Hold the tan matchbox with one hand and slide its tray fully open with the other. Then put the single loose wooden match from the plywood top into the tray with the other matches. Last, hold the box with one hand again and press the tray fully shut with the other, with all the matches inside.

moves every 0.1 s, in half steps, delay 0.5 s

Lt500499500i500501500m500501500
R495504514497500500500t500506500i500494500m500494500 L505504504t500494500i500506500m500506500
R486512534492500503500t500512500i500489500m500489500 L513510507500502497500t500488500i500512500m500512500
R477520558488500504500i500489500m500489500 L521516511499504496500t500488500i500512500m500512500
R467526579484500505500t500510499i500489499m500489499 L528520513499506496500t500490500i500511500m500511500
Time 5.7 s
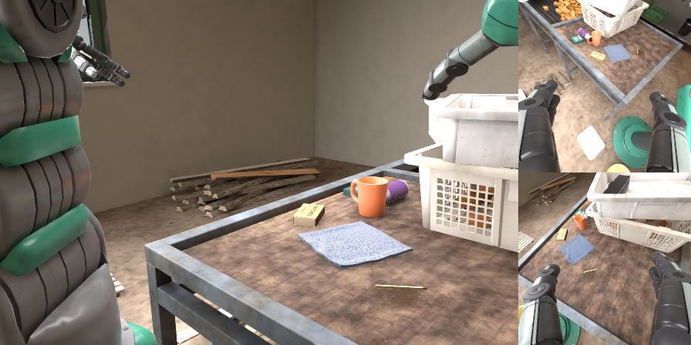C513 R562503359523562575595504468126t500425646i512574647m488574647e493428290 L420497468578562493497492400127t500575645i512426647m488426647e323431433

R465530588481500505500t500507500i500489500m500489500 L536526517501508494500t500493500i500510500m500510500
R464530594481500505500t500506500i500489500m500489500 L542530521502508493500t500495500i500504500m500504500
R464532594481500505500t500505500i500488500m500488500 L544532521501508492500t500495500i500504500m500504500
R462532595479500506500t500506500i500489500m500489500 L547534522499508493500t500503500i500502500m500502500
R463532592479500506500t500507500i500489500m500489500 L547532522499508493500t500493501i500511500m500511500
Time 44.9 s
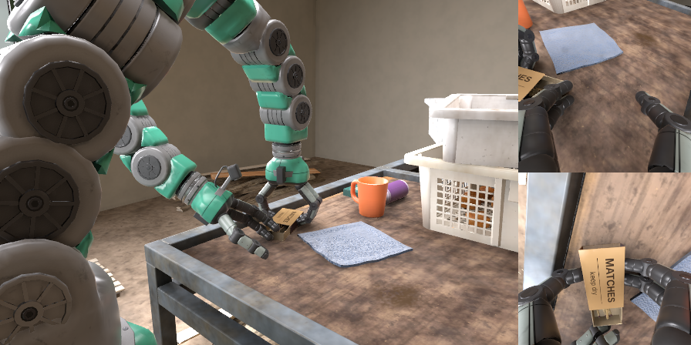C513 R511578464501600503592500461046t500467630i512530632m488530631e477466427 L498572427580558487487496401090t500554646i512447647m488447647e423471444

hold
hold
Lm500497499
Lm500496499
Rt500503499i500497499m500496499 L499498498m500495499
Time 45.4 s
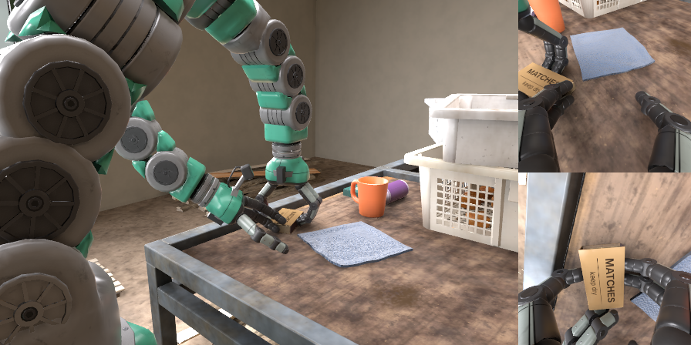C513 R511578464501600503592500461046t500467630i512530632m488530631e477466427 L504573436582557505504503400090t500554646i512447647m488447647e431472435

R499496498t500501500i500499500m500499500 L484490489
R499494498t500500501i500501500m500501500 L469482486498506501500m500495500e464482515
R500494500t500499502i500502500m500502500 L457476500494518502500m500499500e431480561
R500488500t500498504i500503500m500502500 L449474517491526502500m500501500
R500476500i500503501m500503502 L448478525490528503500
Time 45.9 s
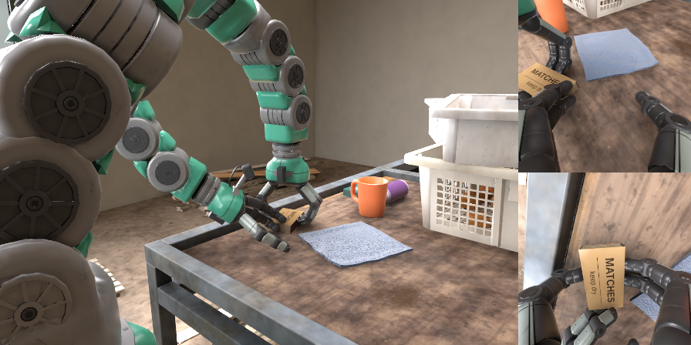C513 R511578464501600503592500461046t500467630i512530632m488530631e478466427 L504573437582557506505503400089t500554646i512447647m488450647e431472434

R500464500t500495508i500505507m500507509e490482487 L454478528491528502500e412496586
R500448500502500499500t500491511i500512514m500512514 L453476537493528501500e448482553
R499430498503500500500t500491509i500509512m500508511 L447474539491530502500e479470532
R495418491508500497500t500495505i500505507 L442472543490534503500
R493412485515500493500i500503503m500503503 L442470553492534503500
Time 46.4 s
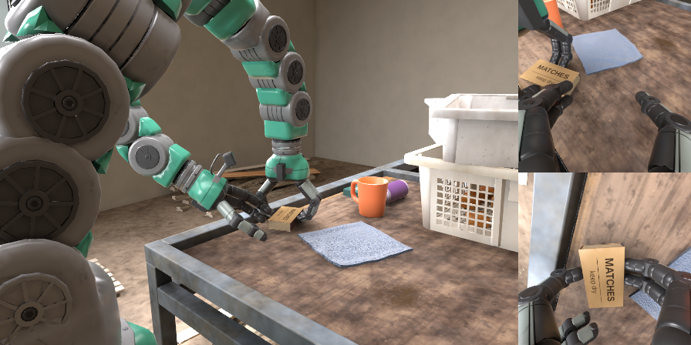C513 R511575464501600503592500461050t500465633i512532632m488532631e477465426 L494567437581558493492499400091t500554645i512447647m488446646e419467445

R490416477521500491500 L445470560494530502500
R486426475524500489500 L454468568496526501500
R486442475521500488500t500498500 L464474561497522500500
R490458480515500491500 L474480545499514498500
R496478488508500494500 L487488528499508498500
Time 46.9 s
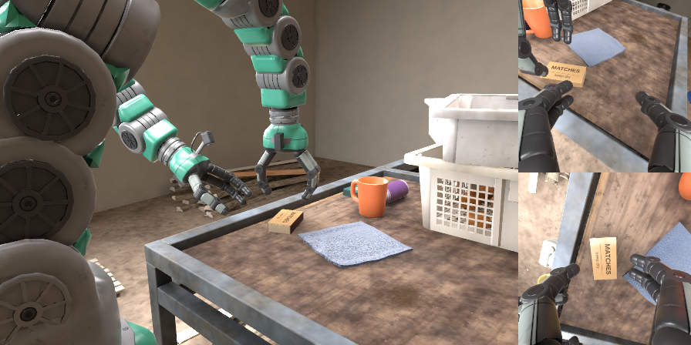C513 R510557463504600508592500461071t500455645i512543645m488543645e471454421 L480559448574558466464491407090t500554645i512447647m488446646e407461459

R498490497503500498500 L494496512
hold
hold
hold
hold
